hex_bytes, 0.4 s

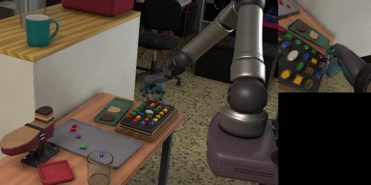R 110 750 1584, 0 100 0, -90 0 44, 10, tips 18 28 107, 18 64 108, 6 43 68, -10 41 60, -22 40 54. Camera 1584, 3 41 91, 100 -8 0

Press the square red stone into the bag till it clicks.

80779F8B6800800800E9980080E7F58008027F480080D8268017FF8147FC7FD829
